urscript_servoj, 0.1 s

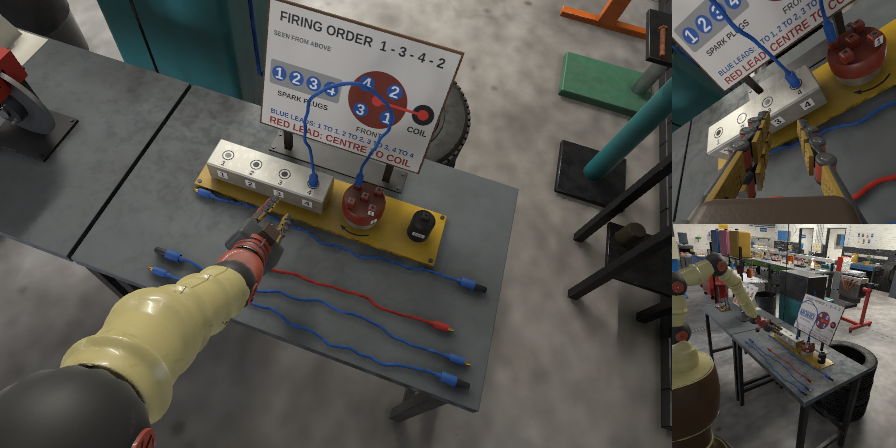R joints -15 5 55 89 10 -25 28, 723 162 161, 81 14 -57, -18 -87 -46, 32. Torso joints 253. Base. Camera 323 -82 993, 46 13 -88, 39 -92 7
servoj([-0.2582, 0.0954, 0.9645, 1.5570, 0.1755, -0.4445, 0.4869])
rq_move(193)
set_torso([0.253])
set_base([0.000, 0.000, 0.0000])

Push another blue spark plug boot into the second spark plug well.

servoj([-0.2680, 0.0176, 0.9452, 1.6118, 0.1618, -0.3092, 0.6560])
